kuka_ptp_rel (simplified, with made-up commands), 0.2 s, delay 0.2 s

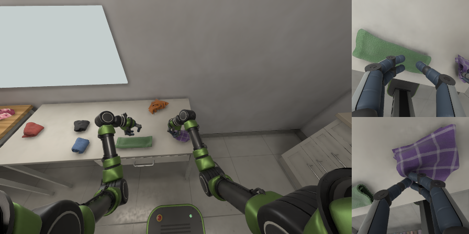R joints -15 21 89 36 -86 125, 593 -15 861, 2 4 -100, -26 -96 -5, 0, tips 0 -6 145, 12 5 147, -12 6 146. L joints 15 16 104 50 -102 108, 588 246 923, 20 -10 -97, 27 -95 15, 22, tips 0 20 146, 12 -19 146, -12 -18 146. Torso joints 597. Base. Head -3 49. Camera 112 -3 1600, 66 -3 -75, -5 -100 0

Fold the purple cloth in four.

R: PTP_REL {A1 -1.80, A2 0.83, A3 -1.45, A4 -1.04, A5 1.16, A6 1.14}
R: GRIP(0.4)
L: GRIP(22.4)
